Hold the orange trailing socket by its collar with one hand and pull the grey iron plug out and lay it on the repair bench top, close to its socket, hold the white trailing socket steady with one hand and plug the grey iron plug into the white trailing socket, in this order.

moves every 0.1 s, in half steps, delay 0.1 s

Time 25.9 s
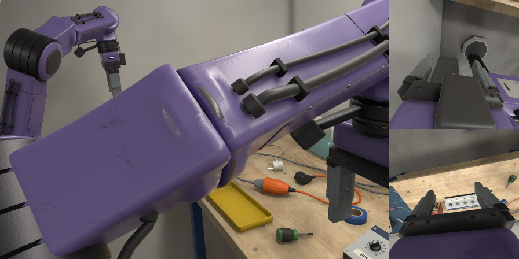C518 R544559324500600500466500594094e472522285 L433544505500600500534500406094e415505424

hold
R500502500498498499500
R505510504493490499500
R511522509484476497500e514504514 L500500500
R521540518473458495500e525510526
R532556527460440492500e535516535
R540570539448420493500e544524548
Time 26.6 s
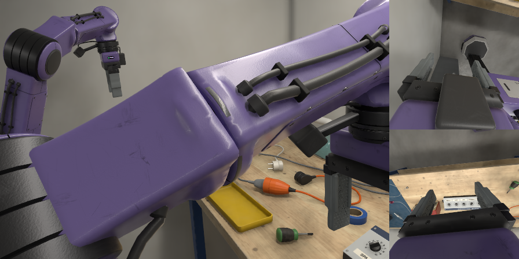C518 R547563326503599490451511587094e476523289 L433544505500600500534500406094e415505424

R547578556437402494500e550532558
R552584578429384497500e558544568
R552590602423370500500e560554575
R549592631419358502500e560568577
R537592660418352504500e556580579
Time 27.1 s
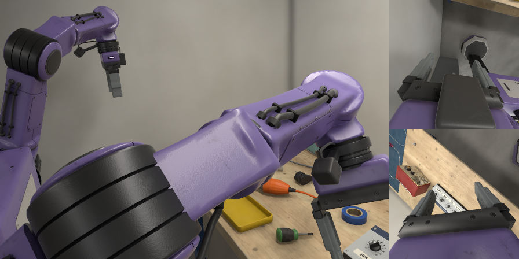C518 R557581341529585455409538514094e488533303 L433544505500600500534500406094e415505424

R519590687416350502500e550590577
R494582708419352499500e545598577
R468572720424358493500e536604572
R444558720432368487500e526606565
R426542707442382482500e518604560
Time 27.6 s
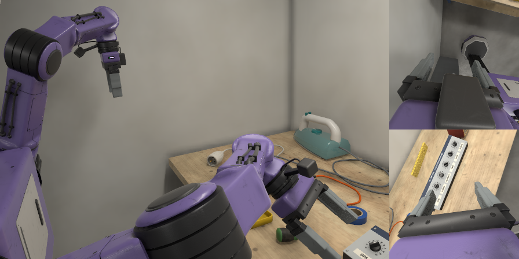C518 R558598382574559469454512412094e497553320 L433544505500600500534500406094e415505424

R416524686451396477500e510598553
R414508660461414475500e503590542
R420496628470430474500e500578534
R433488598477448478500e495562527
R450488568486464483500e496548517
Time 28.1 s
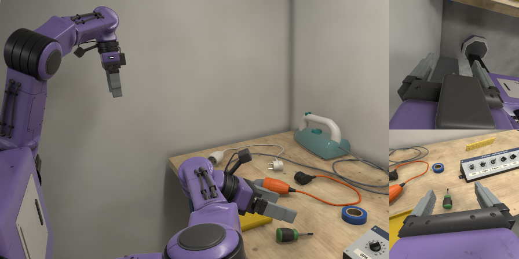C518 R541602417590542509519481404094e498571329 L433544505500600500534500406094e415505424

R469490539493478489500
R484496518
R495498506500496497500
hold
hold
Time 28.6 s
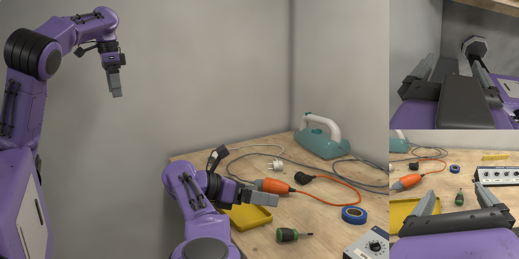C518 R536601424591537519530475408094e497574331 L433544505500600500534500406094e415505424

R499500502493496496493 L537520490503510497495
R499502502484490494489 L575540480504518493492
R499504504478488492500 L606558472505524491500e514510480
R500504506477486491496 L617562468505526491490e500502487
R498504506475486489500 L617562468505526491500e501502493
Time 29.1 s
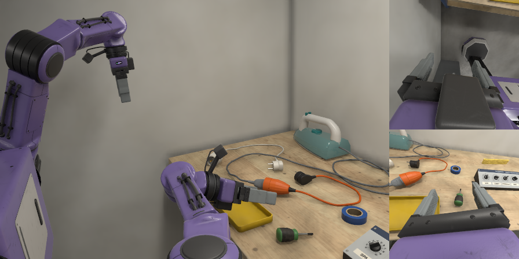C518 R536601425591535521533466412079e497573331 L446551502503600502524501403094e417506421

R495504509475486489497 L614562471506526490500e501500498
R494504508475486489500 L612562470506526490500e514508499
R495506509475488489497 L615562469508526488497e519510503
R496504507475488489500 L615562469508526491500e519510508
R496504507475488489497 L617562471509526489500e519508518
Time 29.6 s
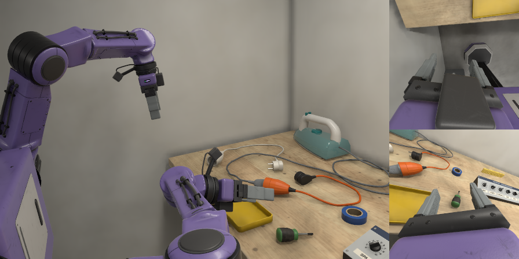C518 R535602426592532524538448424073e497570332 L470565495510599505505505400081e420508422

R496504507475488489500 L614564471508528491500e518508528
R495506509475488489497 L614564471509526489496e524512531
R495506509476488488500 L614564471509526489500e527516536
R495504509476488488497 L614564471511526491500e534522534
R496504507476488488500 L614566471511526491500
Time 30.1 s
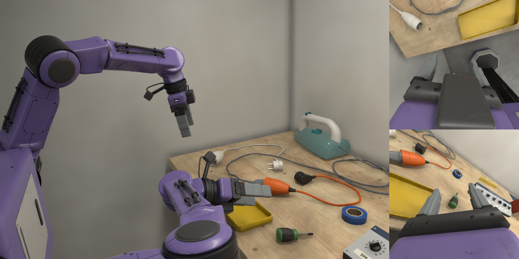C518 R534603428592529526539432438064e497568333 L494579489518598509487511402077e425511428

R496504507475488489497 L614566474511526491497
R496506507475488489500 L614568474511526491500
R495504509476488488496 L613568475511526491500
R495504509475490486500 L611570474512526492500
R496504507475490486496 L610570476512524492495
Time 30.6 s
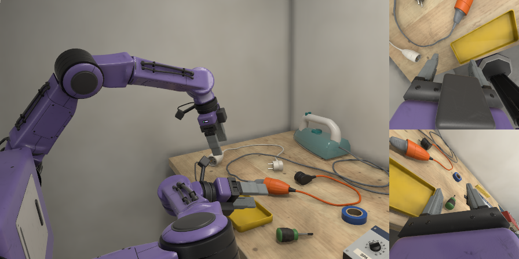C518 R533604430592526529537418455057e496566335 L519593483525596512469520407074e438522433

R496504507475490486500 L610572476512524492500
R495504506476490488493 L608574479512524492496
R495504506478490489500 L598576484512524492500
R496504505479492490500 L584574490512522492500
R497500503484494491500 L561556497511516493500
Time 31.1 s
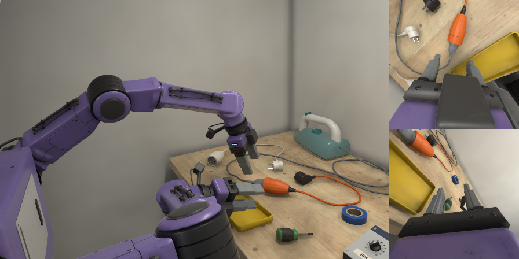C518 R532605432592522532531409474046e495563337 L541609479531594515454529416065e450540437

R499500502490496494500 L538536498507510495500
L518516500
hold
hold
hold
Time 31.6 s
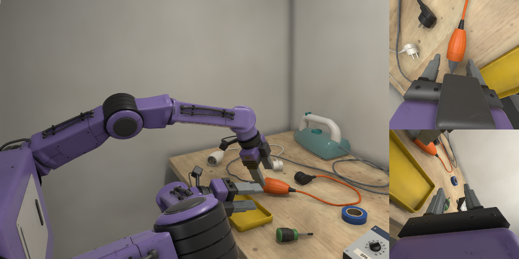C518 R532605432592521533528406480046e495562337 L547615478534593517450533420065e453546438

L506530505499500502500
L511556509498500506500
L512566510
L512554510
L508532506
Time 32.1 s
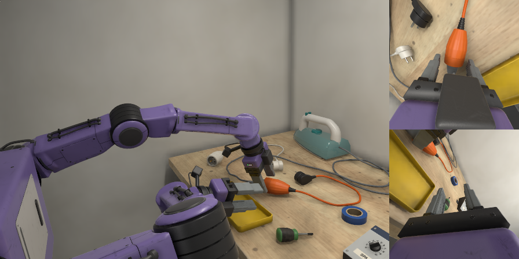C518 R532605432592521533529406480046e495562337 L549624480532594515449530420065e455556442

L504514501501502498460
L501502498501502498460
L500500500500500500460
L500500500500500500490
R499500502 L498498499500498500490
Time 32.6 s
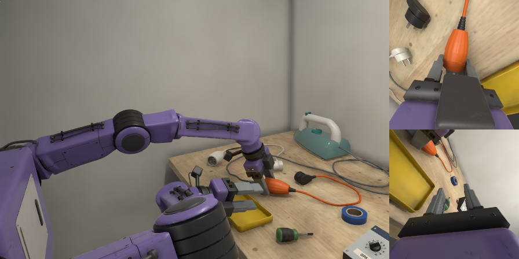C518 R532605432592521533529406480046e495562337 L550626480532593516449531420049e455558443

R494498510 L491484498494484498490
R487496518 L482470493485468495500
R481496526 L478462489480452493500
R478496529 L475462486474444494500
R480496530 L475466484474438494500
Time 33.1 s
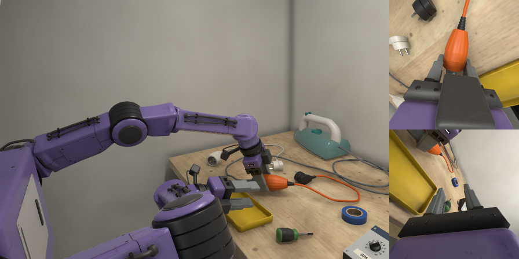C518 R529605436592521533529406480046e493563341 L547621479532594514470524408049e454550440

R483496530 L476470482471436494500
R483496530 L478472479473436495500
R483496530 L480472478473436495500
R483496530e488512527 L481472476473436495500
R484498531498500499500 L484472473473436495500
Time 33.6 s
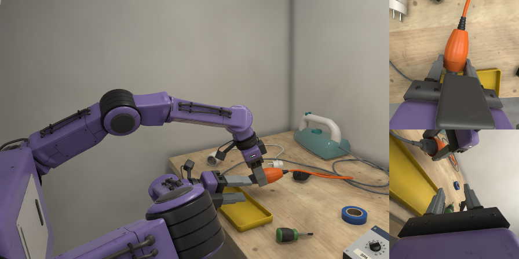C518 R526604442592521532529406480046e491563346 L543616475530595509512506401049e452543437

R487498531 L486474470473436498500e489474488
R488498532 L492476467473436498500e490478497
R491498532 L494478466473436498500e492480501
R496500533 L497480466474436499500e493486502
R504500529 L502482467476440501500e496492499
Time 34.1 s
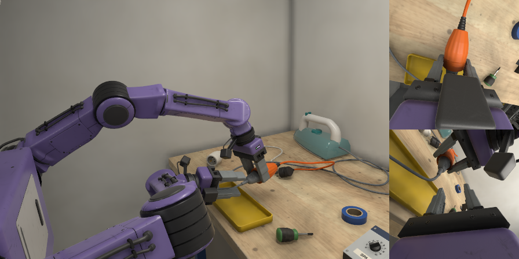C518 R524604449592521532528406480046e487566353 L540610468529596504560485421049e449537435

R509502523 L503488471479446500500
R509502518 L505492475482458500500
R505502515 L505494478486470498500
L503496487492484501490
L501498493496492499490
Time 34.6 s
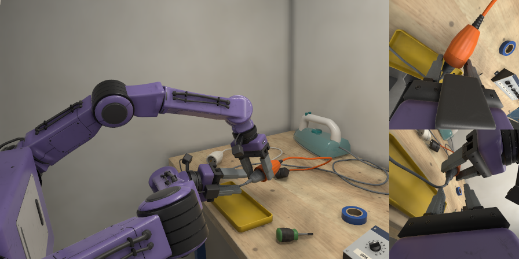C518 R526604452593521532528406481045e486568356 L541609464528596502579478442047e449537434

L502498494497496500460
L502500494498496499460
L502498494498498499460
L502498494498498499460
L502498494498498499460
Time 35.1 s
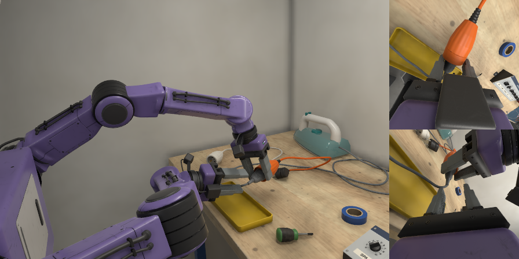C518 R526604452593521531527406481045e485568356 L541609464528596502579478443045e449537434

L502498494498496499460
R493500505
hold
hold
hold
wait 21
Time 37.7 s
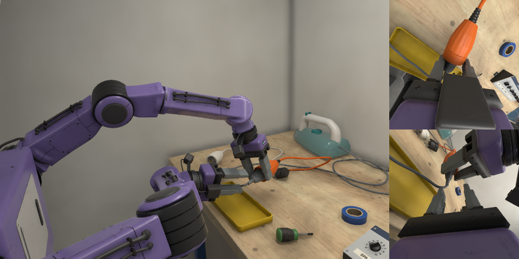C518 R526604452593520531527406481045e485568356 L541609464528596502579478443045e449537434

hold
hold
hold
hold
hold
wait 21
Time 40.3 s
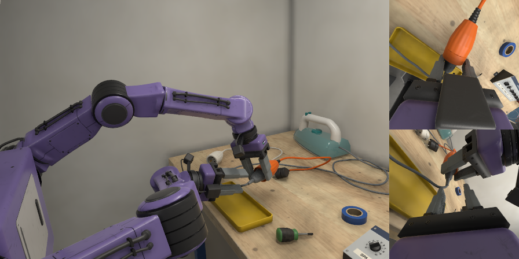C518 R526604452593520531527406481045e485568356 L541609464528596502579478443044e449537434

hold
hold
hold
hold
hold
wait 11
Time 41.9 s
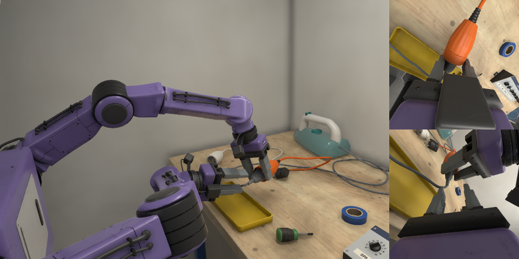C518 R526604452593520531527406481045e485568356 L541609464528596502579478443044e449537434

hold
hold
hold
hold
hold
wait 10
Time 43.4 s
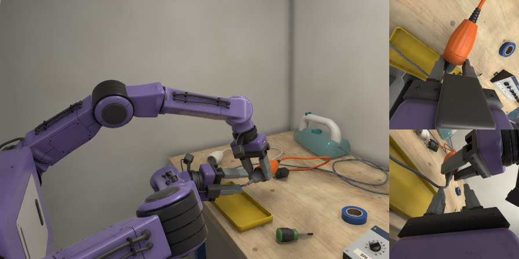C518 R526604452593520531527406481045e485568356 L541609464528596502579478443044e449537434

hold
hold
hold
hold
hold
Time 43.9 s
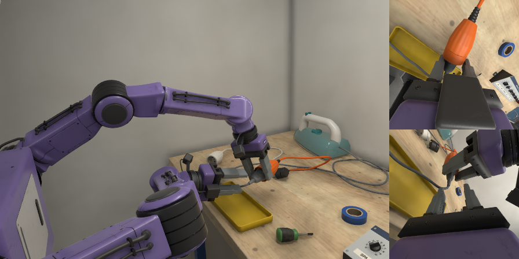C518 R526604453592521532528406481046e485568356 L541609464528596502580478444044e449537434

hold
hold
hold
hold
hold
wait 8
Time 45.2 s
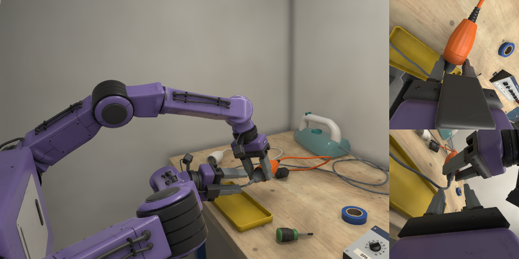C518 R526604453592521532528406481046e485568356 L541609464528596502580478444044e449537434

hold
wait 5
R497500497 L498498499500502500500
R494498479 L494502508509518502500
R491496458 L487506515519534506500e494492508
R497496439 L482512524528548508500e494492510
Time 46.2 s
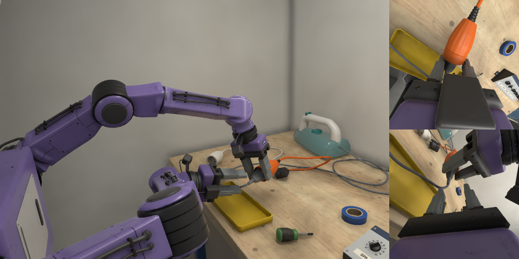C518 R525604450592521532528406481046e487566353 L540609465527596503575481436044e449537434

R504500430 L484514528532552509500e496494507
R511500428 L488520529532554512500
R517502428 L495526527534554513500
R520502427 L502530525532554514500
R520502433 L507532522531554516500
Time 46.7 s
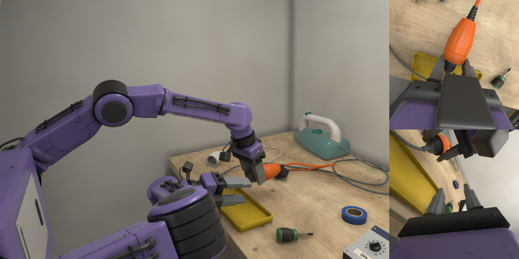C518 R527604435592521533528406481046e493562341 L538614471523596516544505410043e449538435

R515502452 L511532518530552517500
L512532513530552517500
L515532510527548518500
R500500497 L516534509523542517500
L516532503517528511500
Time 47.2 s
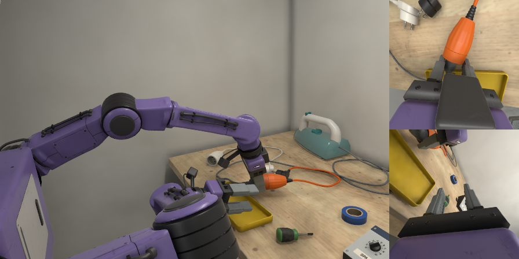C518 R529605430592521533528406481046e495561336 L541621474518594528507527404043e453547436

L513530500
L507520498
L503508500500502500517
L500502500
hold
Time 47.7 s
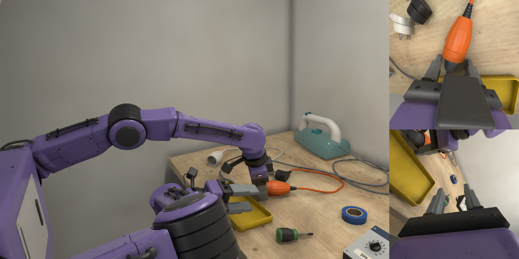C518 R529605429592521532528406480046e495561336 L543625474517594530500531405060e455552436

hold
hold
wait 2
L510500503503512497500
L523502507504524495503
L532504506504522495500
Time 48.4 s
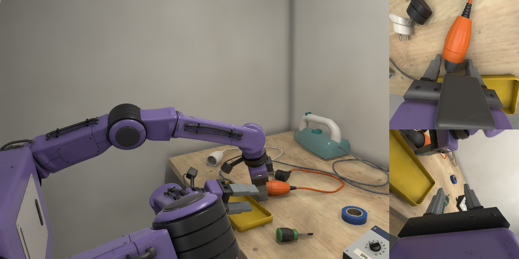C518 R529605429592521532528406480046e495561336 L544626474519593530497531405060e455553437

L531502503
L521502500
L511500499501502498460
L503500500500500500460
L500500500500500500460
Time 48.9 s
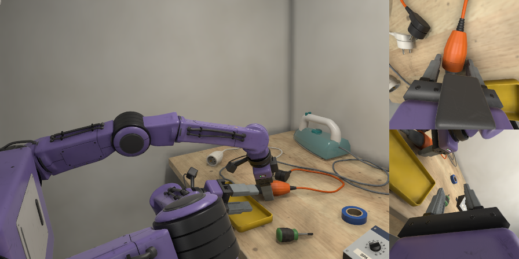C518 R529605429592521532528406481046e495561336 L548626475523593530489533406050e456558439

L500500500500500500490
R500500500500500500516 L500496500498498499490
L498484496494488495490
L494468492488476490500
L489460488482464487500
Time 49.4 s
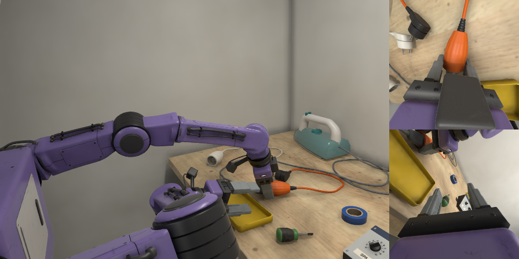C518 R529605429592521532528406481062e495561336 L548625474523593529493531405049e455556438

L486460486476454485500
L485464484473450485500
L486468483473448485500
L484470481472448487500
R499500504 L484472481473446488500
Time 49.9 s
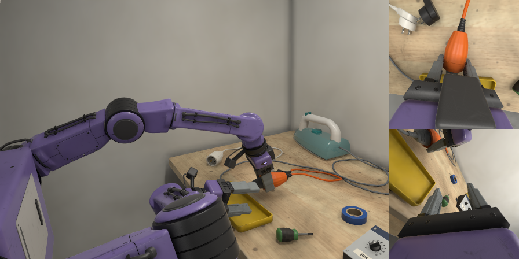C518 R529605429592521532528406481062e495561336 L546618471525595521529513405049e453546437

R497502519 L481472482472446489500
R493506536 L481474482472446489500
R490508552500498500500 L481474482472448489500
R488508558 L480476483472448492500
R488506558 L481476482471446494500
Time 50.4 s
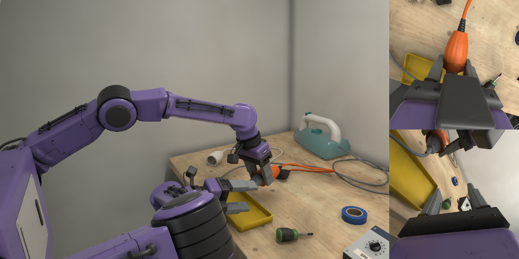C518 R528606436592521533528406481062e493563343 L542612467527596511563491423049e449538436

R486504556500498500500 L481480482473450495500
R486500556 L488486487481464497500
R485500555500498500500
R484496552
R485494548
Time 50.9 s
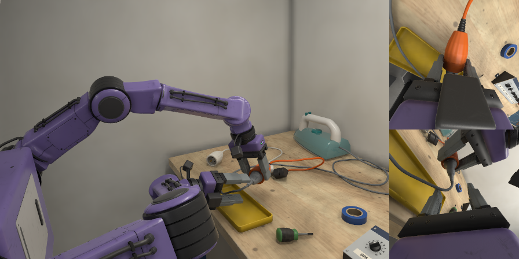C518 R525607448592521533528406481062e487567353 L539609465527596505581480445049e447535436

R489492535500498500500e484512525
R492494522e491512513 L500498497498498499500
L500498497
R496498505
hold
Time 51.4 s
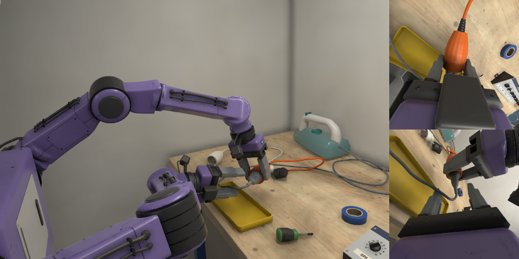C518 R524606454592521534528406481062e485568356 L539609465527596504581479445049e447535436

hold
hold
hold
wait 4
R531502510502502501482
R560506519503504503478
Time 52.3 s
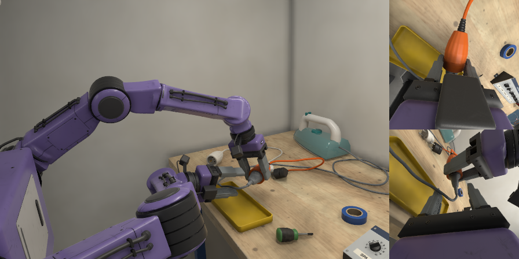C518 R524606454592521534528406481046e485569356 L539609465528596504581479446049e447535436

R571510521
R559510516
R536506510
hold
R507500501
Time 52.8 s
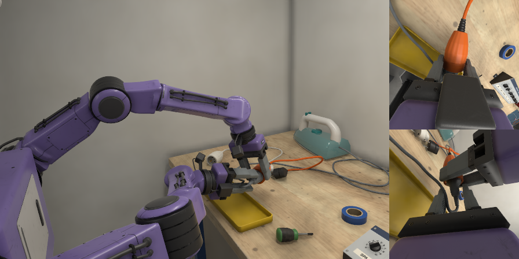C518 R535607458592522533529407480040e483573359 L540609465528596504582479446049e447535436

hold
hold
R504500498500500500460
hold
hold
hold
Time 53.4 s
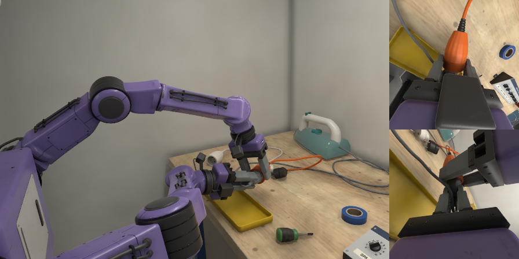C518 R535607458592522533529406480017e483573358 L539609465528596504582479446049e447535436

R500500494 L499498502
R477500462 L507498514
R455500430 L515498526
R453500429 L518498531
hold
